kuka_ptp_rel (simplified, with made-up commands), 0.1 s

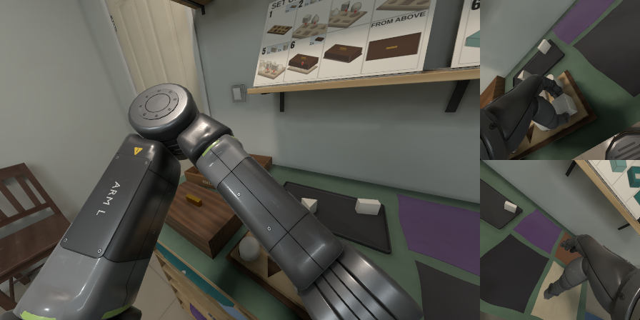R joints 140 65 -82 105 -86 101 -140, 440 -320 284, 0 0 -100, 100 0 0, 96, tips 15 -12 123, 21 106 124, 4 106 125, -13 107 122, -28 104 102. L joints 139 16 -110 132 76 -72 113, 377 2 50, 0 1 -100, -99 10 0, 35, tips 15 -21 124, 23 -71 125, 6 -70 126, -11 -42 56, -22 -42 51. Torso joints 176. Base. Head 34 17. Camera 162 51 429, 72 54 -43, 56 -82 -10

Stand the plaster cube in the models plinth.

L: PTP_REL {A1 -0.22, A2 -0.18, A3 -0.14, A4 -0.03, A5 -0.30, A6 0.00, A7 0.22}
L: GRIP(20.3)
